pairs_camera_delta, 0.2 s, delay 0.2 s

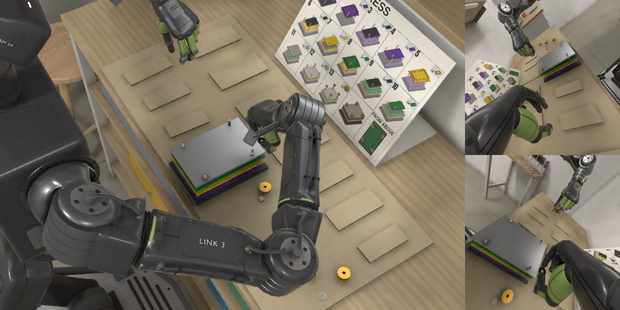R 63 -28 1342, 0 58 81, -51 -70 50, 5, tips 18 32 106, 18 60 108, 7 43 70, -10 41 63, -21 40 57. L -130 -244 1482, 1 58 81, -72 -56 41, 30, tips 15 -25 125, 24 -69 126, 6 -70 126, -10 -40 66, -21 -39 60. Base. Camera 1191, 0 -58 -81

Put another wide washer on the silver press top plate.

R: position x=-17 y=+4 z=+5 rotation rx=-0.1 ry=-11.0 rz=-15.3 grip=-1 thumb thumb_x=+0 thumb_y=+1 thumb_z=-1 index index_x=+0 index_y=-2 index_z=-1 middle middle_x=+0 middle_y=+0 middle_z=+0 ring ring_x=+0 ring_y=+0 ring_z=-1 little little_x=+0 little_y=+0 little_z=-1 | L: position x=+0 y=+0 z=+0 grip=-1 thumb thumb_x=+0 thumb_y=-1 thumb_z=-1 index index_x=+0 index_y=+0 index_z=+0 middle middle_x=+0 middle_y=+0 middle_z=+0 little little_x=+0 little_y=+0 little_z=+0 | base forward=+0 left=+0 turn_left=+0.0
